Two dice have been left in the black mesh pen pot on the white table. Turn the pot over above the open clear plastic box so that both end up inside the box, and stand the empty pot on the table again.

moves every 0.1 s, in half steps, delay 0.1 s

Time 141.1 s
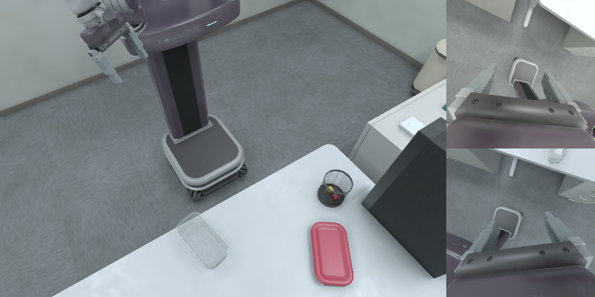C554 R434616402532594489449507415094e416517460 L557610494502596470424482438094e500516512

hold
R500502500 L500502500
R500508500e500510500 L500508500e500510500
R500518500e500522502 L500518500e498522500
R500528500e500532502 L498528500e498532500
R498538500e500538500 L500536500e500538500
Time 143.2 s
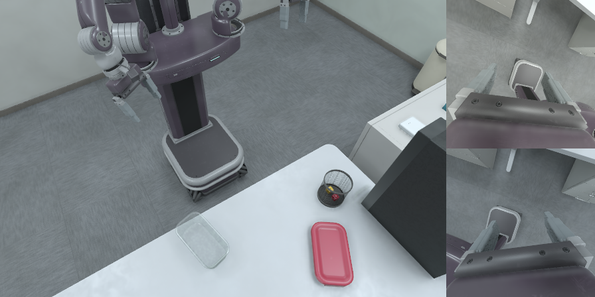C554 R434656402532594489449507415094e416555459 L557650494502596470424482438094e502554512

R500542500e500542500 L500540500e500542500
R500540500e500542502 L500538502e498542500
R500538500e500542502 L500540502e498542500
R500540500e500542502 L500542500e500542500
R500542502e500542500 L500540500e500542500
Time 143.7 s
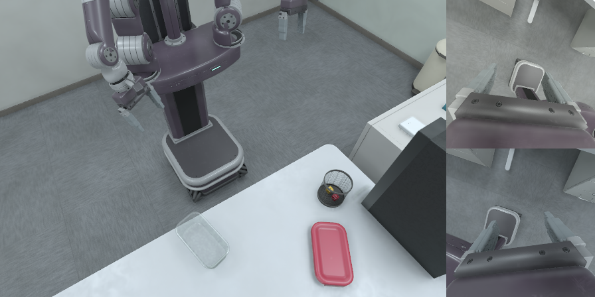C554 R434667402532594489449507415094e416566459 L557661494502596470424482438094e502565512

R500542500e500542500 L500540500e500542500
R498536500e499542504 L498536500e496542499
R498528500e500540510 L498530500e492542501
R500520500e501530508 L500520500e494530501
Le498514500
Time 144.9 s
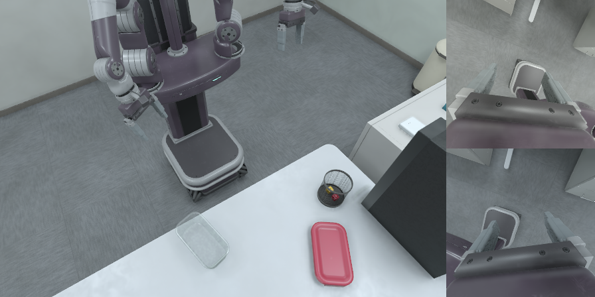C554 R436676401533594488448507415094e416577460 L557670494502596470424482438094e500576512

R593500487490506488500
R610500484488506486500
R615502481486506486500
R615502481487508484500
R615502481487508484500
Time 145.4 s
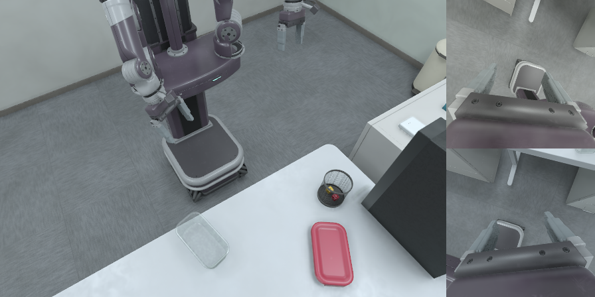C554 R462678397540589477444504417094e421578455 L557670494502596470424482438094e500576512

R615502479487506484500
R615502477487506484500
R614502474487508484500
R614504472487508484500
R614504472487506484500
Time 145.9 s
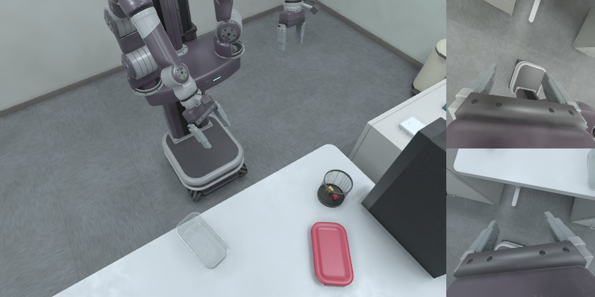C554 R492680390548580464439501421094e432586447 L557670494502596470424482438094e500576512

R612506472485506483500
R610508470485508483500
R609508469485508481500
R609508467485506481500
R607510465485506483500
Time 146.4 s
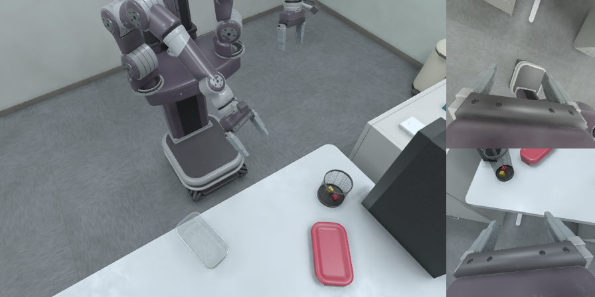C554 R522683382555567451434500425094e445607444 L557670494502596470424482438094e500576512

R608512463485508483500
R606512461485508483500
R602514462485508483500
R593512463487506484500
R569510473490504486500
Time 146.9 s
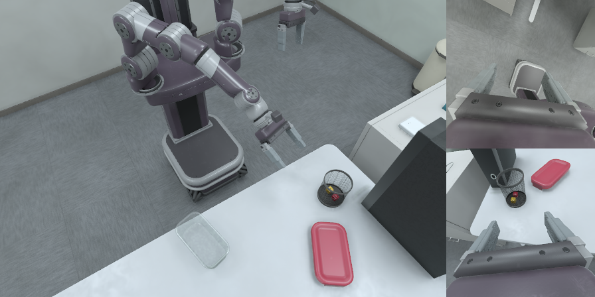C554 R550688372559553439429499430094e463629438 L557670494502596470424482438094e500576512

R543504483491502490500
R521498493
R507496497
hold
hold
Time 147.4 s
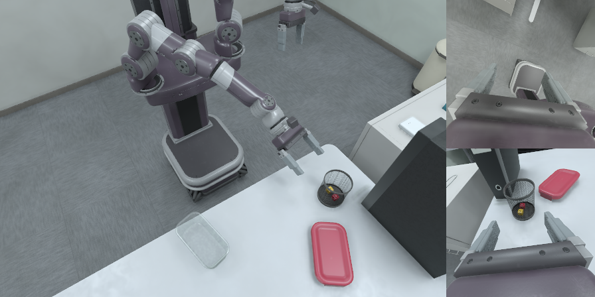C554 R558689368561547436428500431094e467635436 L557670494502596470424482438094e500576512

hold
hold
R496496501
R496494501
hold
hold
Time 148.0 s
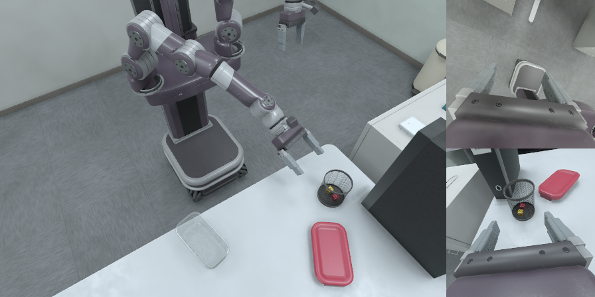C554 R558689368561547436428500431094e467635437 L557670494502596470424482438094e500576512

hold
R506500489
R514502478
R526512464
R538518454
R545526449
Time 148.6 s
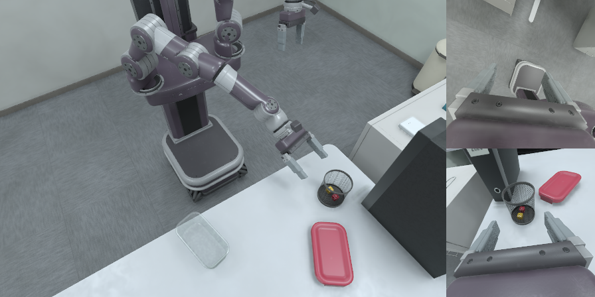C554 R562691362561547436428500431094e473639431 L557670494502596470424482438094e500576512

R542528452
R537528462
R530522468
R525516474
R518512479
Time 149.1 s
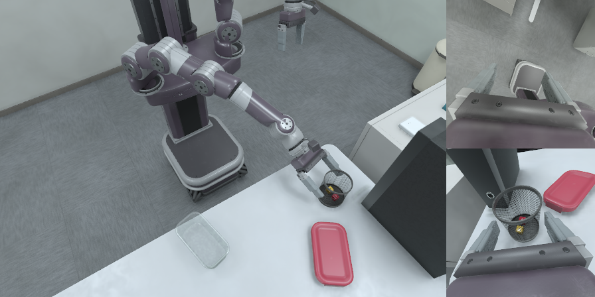C554 R573698351561548436428500431094e483649423 L557670494502596470424482438094e500576512

R511508486
R505504493500500498494
R503500496
R500498498498500500494
hold
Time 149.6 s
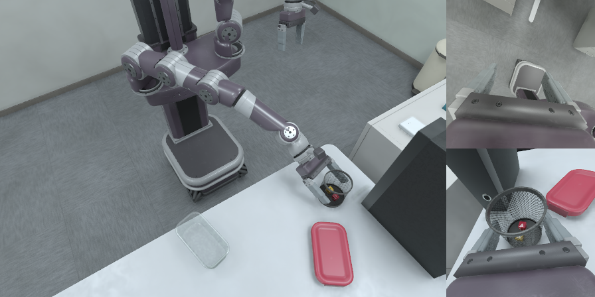C554 R575700348561547436428500431082e484653421 L557670494502596470424482438094e500576512

R498498502500500500494
hold
R498498502500500498494
hold
hold
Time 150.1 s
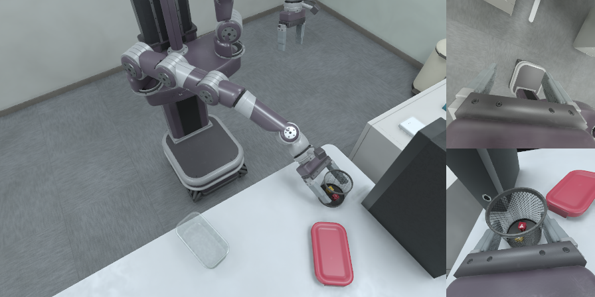C554 R576700348561547436428500431081e484654421 L557670494502596470424482438094e500576512

R498488500
R496476499
R490452498499502504500
R480436499499504508500
R466430496499506516500
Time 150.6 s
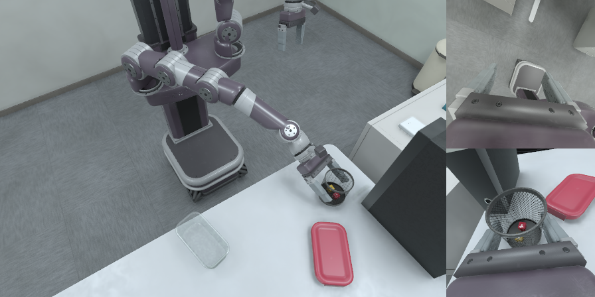C554 R575694348559548435427498432081e484645422 L558670494502596471424482438094e500576512

R451432490499510520500
R436440485498510522500
R422448483498510524500
R406460478498512524500
R392470476498512524500
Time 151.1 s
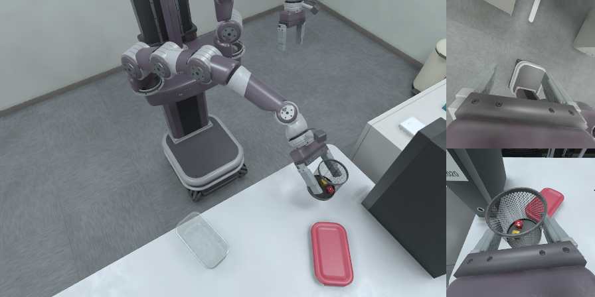C554 R560678344545556430424483438081e478625422 L557670494502596470424482438094e500576512

R387480473498512524500
R383488472498512526500
R385496473498512526500
R385500473498512526500
R385498473498510524500
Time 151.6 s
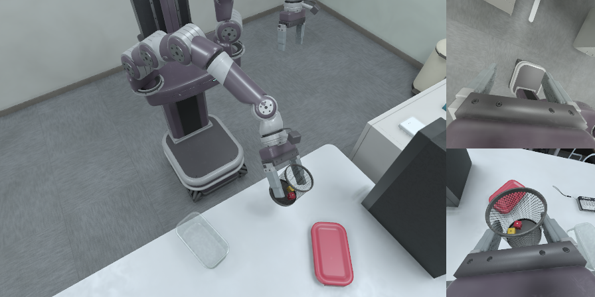C554 R531675337524562426423465446081e467611421 L557670494502596470424482438094e500576512

R383498472498510524500
R383498472496512524500
R385500473496512524500
R385498473498512526500
R385498473498512526500
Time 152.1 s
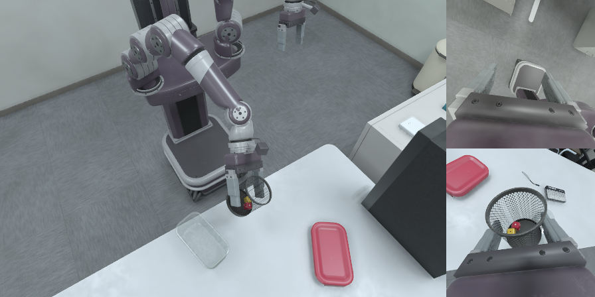C554 R501675330504563423428448454081e457604419 L557670494502596470424482438094e500576512

R385498473496512524500
R387498473496510524500
R389498473498510524500
R392498476498512524500
R406498480496512524500
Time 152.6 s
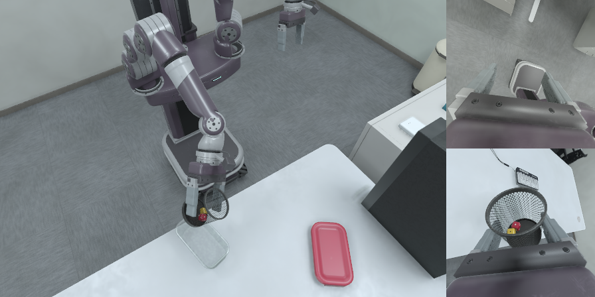C554 R471675323483561422438432461081e449601416 L557670494502596470424482438094e500576512

R426496484496510524500
R449496489497508518500
R468496495498506512500
R484498499
R494498501500502502500
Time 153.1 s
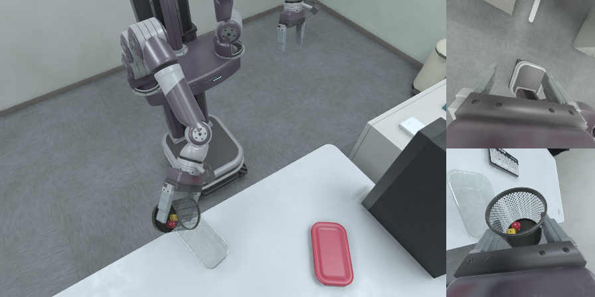C554 R457675320468555423447422467081e447603413 L557670494502596471424482438094e500576512

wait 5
R500498502
hold
hold
hold
R498500502499502506500
R496502501498504512500
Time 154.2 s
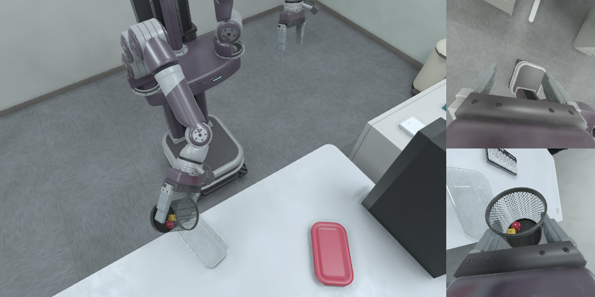C554 R456675320467555423447422467081e447603413 L557670494502596471424482438094e500576512

R491506503497508520500
R488506502497512528500
R483510503497514532500
R481508503496516534500
R481504505494516534500
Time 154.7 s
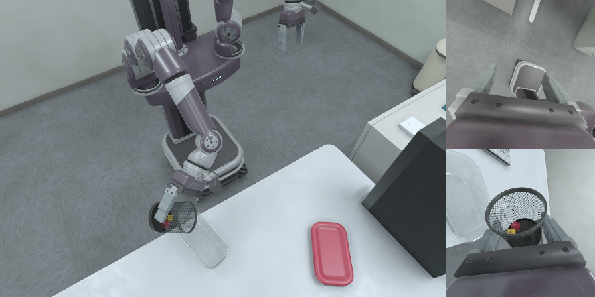C554 R453677320449544426463411473081e454612409 L557670494502596471424482438094e500576512

R481500505494514536500
R485498506496514536500
R489496504496516534500
R493494503496514534500
R496494501497512532500
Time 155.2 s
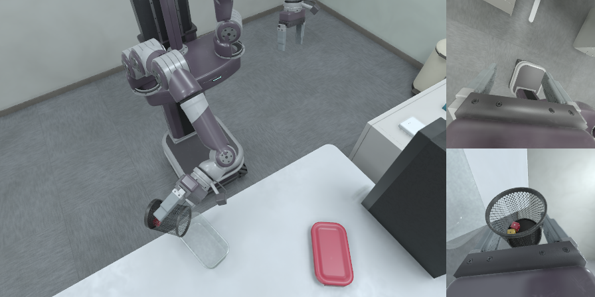C554 R450677321428521434490403480081e460626405 L557670494502596470424482438094e500576512

R500496502502508527500
R504498501504502523500
R506496499507500521500
R507496497507500519500
R507496497507500517500
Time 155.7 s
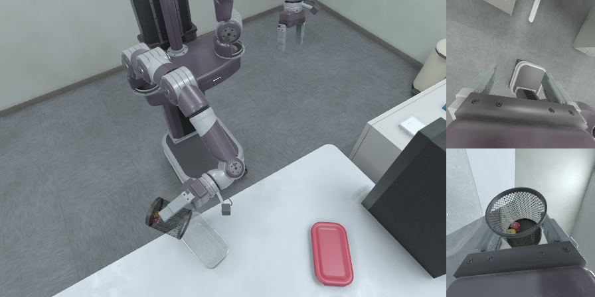C554 R451677321422506438512404476081e463635403 L557670494502596470424482438094e500576512

R507496497507498519500
R508492499507498519500
R508494499507500519500
R509492497507500521500
R511492496508500524500
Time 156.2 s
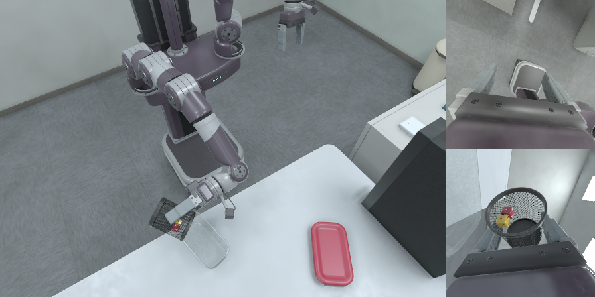C554 R453676320422496437529409470081e464641402 L557670494502596470424482438094e500576512

R513490496510500526500
R513492496512500528500
R511494496510500524500
R507494497506500515500
R500496500503500509500
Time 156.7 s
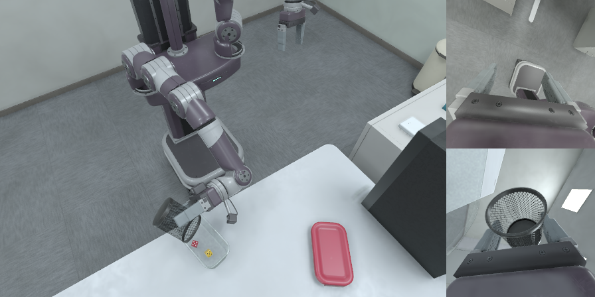C554 R457674318424485437548421462081e466647402 L557670494502596470424482438094e500576512

R498498502
hold
hold
R502498502499498492500
R506496503500496486500
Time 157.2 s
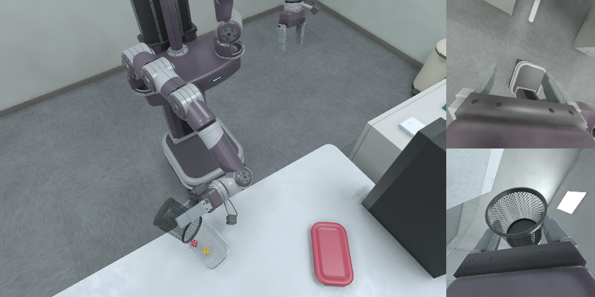C554 R457674318425485436549422461081e466647402 L557670494502596471424482438094e500576512

R513494504502494476500
R521494508503494468500
R531494509504492464500
R539494511504492464500
R546494514504492462500
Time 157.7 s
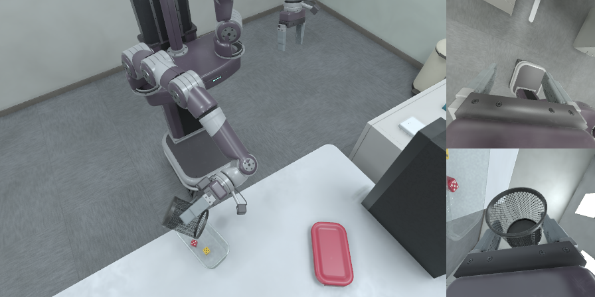C554 R464674320428507431528412462081e467636406 L557670494502596471424482438094e500576512

R556494515504490462500
R564496519504490464500
R570498520504492464500
R574500520504492464500
R576502521504490464500
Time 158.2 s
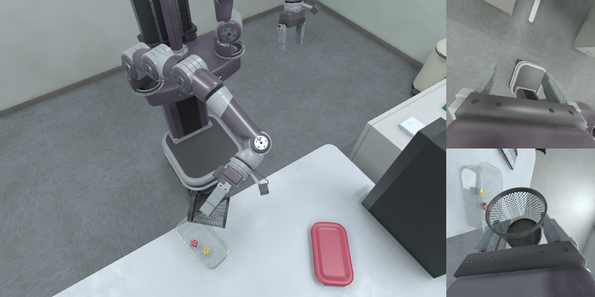C554 R482674324440532427500408460081e471629412 L557670494502596471424482438094e500576512

R576502521504490462500
R576502521504492462500
R576500521504492464500
R576502521504490464500
R578502521504490462500
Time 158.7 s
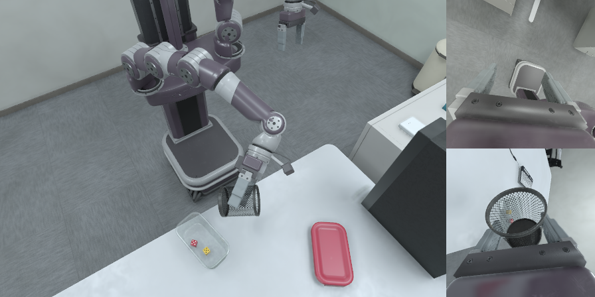C554 R503675330460552424473414456081e475628417 L557670494502596471424482438094e500576512

R576500521504492462500
R576500521504492464500
R576500521504490464500
R576498521504490462500
R578498521504490462500
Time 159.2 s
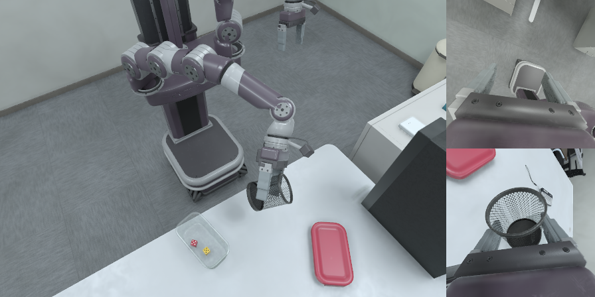C554 R524675335486564424450429450081e477628420 L557670494502596470424482438094e500576512

R578498521504490464500
R578500521504492464500
R578500521504492462500
R578502521502490462500
R576506521502490462500
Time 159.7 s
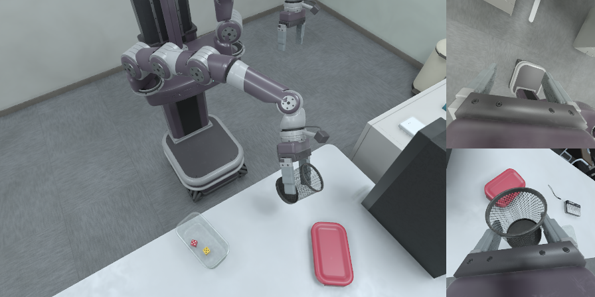C554 R546676341514567427434451443081e480632422 L557670494502596470424482438094e500576512

R576512521504492462500
R576522521504492462500
R576532519502490464500
R568540517502490464500
R559546514504492462500
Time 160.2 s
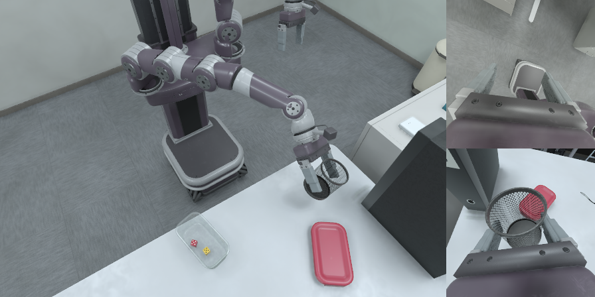C554 R566683346541560431426477436081e484642423 L558670494502596470424482438094e500576512

R547550512504492462500
R535552508502492464500e501526494 Le500500500
R523548506503492472500e499524496
R513544506503494482500
R504536503
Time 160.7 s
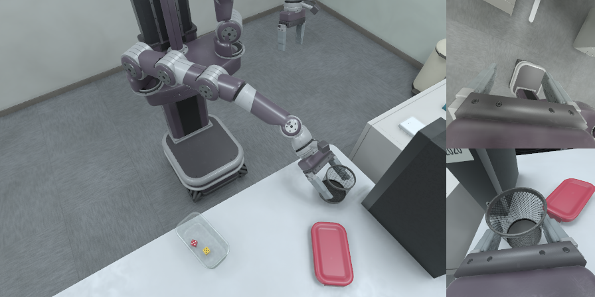C554 R576696349560548436427499431081e484650422 L557670494502596470424482438094e500576512

R498528502
R496516499
R496508499
R496502499498500498500
R496500501
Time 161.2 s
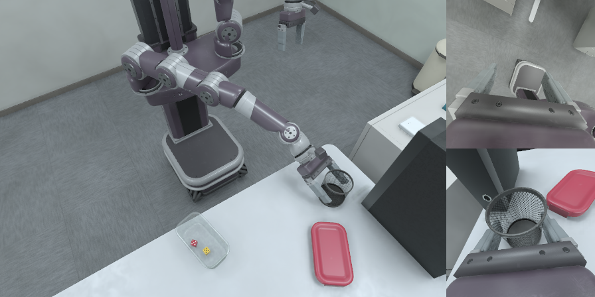C554 R576700348561547436427500431081e484655422 L557670494502596470424482438094e500576512

hold
hold
R496500499502500500513
hold
R498498500500500500500
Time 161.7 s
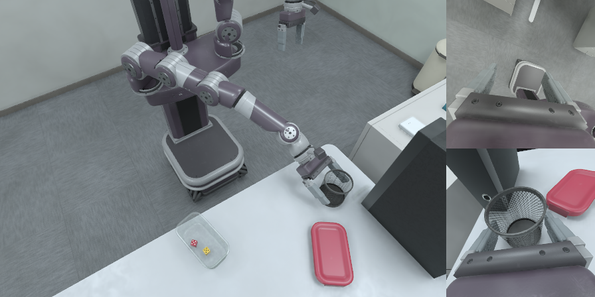C554 R576700348561547436427500431094e484654421 L557670494502596470424482438094e500576512

hold
R497496504
R493492507
R484486513
R471476528
